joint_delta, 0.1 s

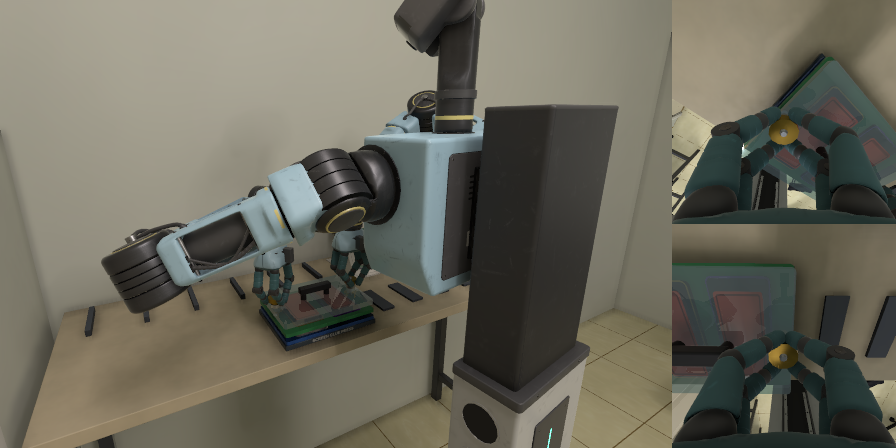R joints 116 7 -123 116 -76 54 13, 326 4 883, 0 0 -100, -11 -99 0, 0, tips 20 -6 130, 19 9 130, -19 11 131, -19 -10 131. L joints 44 60 -56 132 -111 98 9, 349 201 882, 0 0 -100, 56 -83 0, 7, tips 19 12 129, 19 -11 130, -19 -6 130, -19 7 130. Torso joints 681. Base. Camera -347 529 1267, 78 -56 -27, -59 -81 -1

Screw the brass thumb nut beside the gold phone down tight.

R533480477502534467818500t499504498i500492496m500489495r500510496 L525512478499512484160493t499497498i500510496m500509496r500490495 B500500500
